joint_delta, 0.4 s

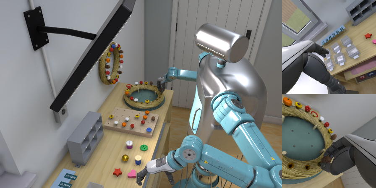R joints -26 35 22 124 6 -82 64, 295 -507 63, 2 -3 -100, 50 -87 4, 17, tips 16 30 124, 24 62 125, 7 62 124. L joints -62 65 77 135 76 -69 22, 321 443 272, 0 0 -100, -100 0 0, 96, tips 15 12 123, 21 -106 124, 4 -106 125. Torso joints 383. Base. Camera 333 989 1026, 6 -83 -56, -100 -7 -1

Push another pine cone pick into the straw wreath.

R503479470450473548506486t504533486i497483494m499484494 L501504502502500496506500 T499 B500500500
